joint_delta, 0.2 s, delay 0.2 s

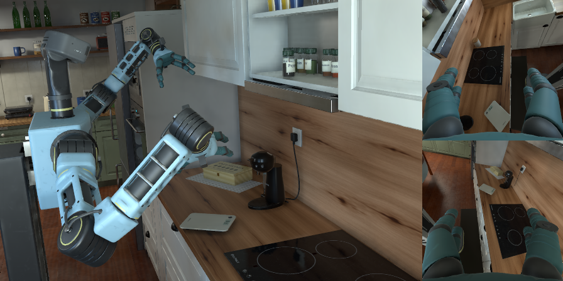R joints -8 63 50 109 -50 98 -149, 365 -345 1398, 30 83 -47, 95 -21 24, 112, tips 19 -66 131, 19 66 131, -19 66 131, -19 -66 131. L joints 108 64 -59 69 -53 105 -152, 473 330 1536, 26 -73 -63, -96 -11 -27, 112, tips 19 66 131, 19 -66 131, -19 -66 131, -19 66 131. Torso joints 912. Camera 73 -1415 1687, 28 93 -22, 95 -30 -6

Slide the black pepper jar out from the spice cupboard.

R497492499502494501495500 L491508501511503494498500 T513
